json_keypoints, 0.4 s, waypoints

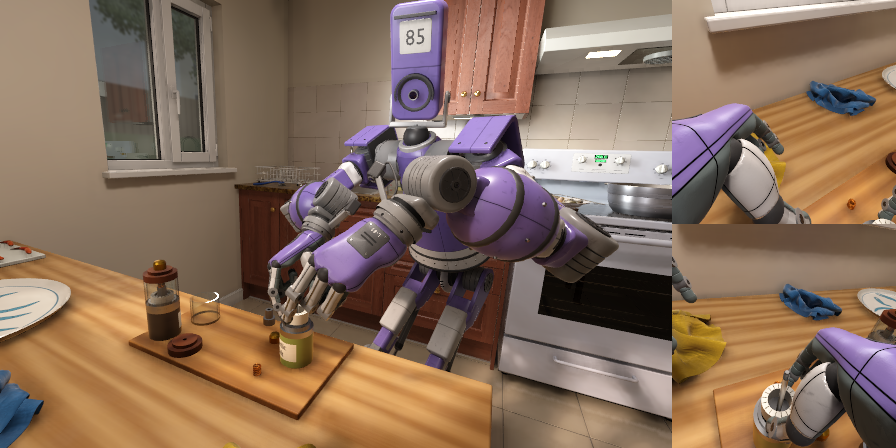R 583 132 108, 13 39 -91, 95 -31 0, 21, tips 14 22 124, 14 71 125, 6 45 63, -10 43 56. L 634 246 176, 10 -49 -87, -98 -18 -1, 47, tips 15 -4 124, 15 -89 125, 6 -44 74, -10 -40 66. Base. Camera 871 561 368, -64 -74 -21, -76 65 3
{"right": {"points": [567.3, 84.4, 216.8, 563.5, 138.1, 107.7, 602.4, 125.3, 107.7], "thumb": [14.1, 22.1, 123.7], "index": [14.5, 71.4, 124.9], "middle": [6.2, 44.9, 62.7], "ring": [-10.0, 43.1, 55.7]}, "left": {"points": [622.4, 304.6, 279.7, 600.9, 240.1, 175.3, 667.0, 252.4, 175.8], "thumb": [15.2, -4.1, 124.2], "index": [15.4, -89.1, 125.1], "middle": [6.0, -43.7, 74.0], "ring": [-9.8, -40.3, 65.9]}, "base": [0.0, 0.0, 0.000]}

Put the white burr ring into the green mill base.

{"right": {"points": [567.0, 82.8, 214.3, 569.7, 134.8, 105.4, 594.1, 126.7, 105.2], "thumb": [14.8, 36.1, 120.8], "index": [16.3, 58.4, 122.0], "middle": [6.2, 44.8, 62.4], "ring": [-10.0, 43.3, 55.7]}, "left": {"points": [622.5, 304.3, 279.9, 600.9, 239.8, 175.5, 667.0, 252.0, 175.9], "thumb": [15.3, -4.0, 124.2], "middle": [6.0, -43.7, 74.1], "ring": [-9.8, -40.3, 66.0]}, "base": [0.0, -0.2, 0.000]}
